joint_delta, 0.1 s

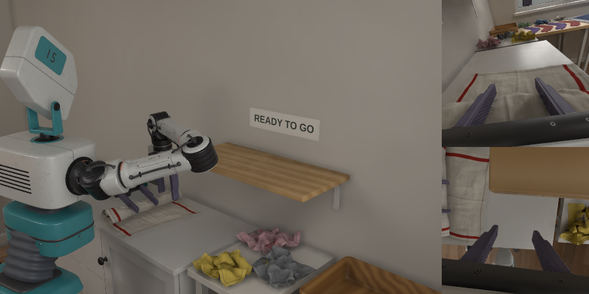R joints 128 64 -106 129 -71 93 82, 343 -256 228, 9 -2 -100, -31 -95 -1, 75. L joints 54 29 -67 73 -50 64 -88, 470 -34 80, -20 -92 -34, -97 22 -2, 85. Torso joints 302. Base. Camera -827 -1206 839, 81 51 -29, 53 -85 -1

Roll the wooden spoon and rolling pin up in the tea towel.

R500499500498500500499500 L498488493494493492510501 B500500500
